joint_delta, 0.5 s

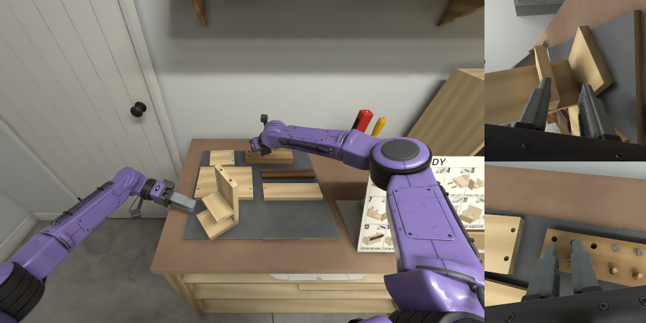R joints 102 37 60 72 -88 -43 -128, 741 -253 83, 64 6 -77, 9 -100 0, 19. L joints 69 29 100 61 -2 -102 8, 521 42 82, -46 -83 -32, 37 14 -92, 36. Torso joints 741. Base. Head -15 43. Camera 130 -22 612, 70 -20 -68, -27 -96 0

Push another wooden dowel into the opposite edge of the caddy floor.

R501500500501499500501500 L482309497203762259685500 B500500500
